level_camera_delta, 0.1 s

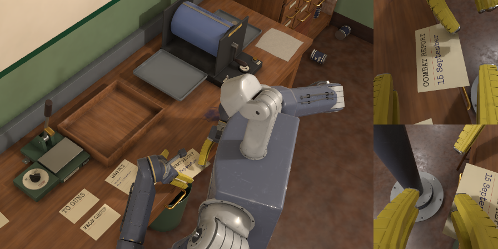R 206 1509 1110, -29 68 -67, -89 7 46, 50. L 78 1494 1088, 40 72 57, 66 20 -72, 110. Camera 1537, 6 75 66, 100 -8 0

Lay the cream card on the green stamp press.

R507506500500500500499 L514508514503498503501
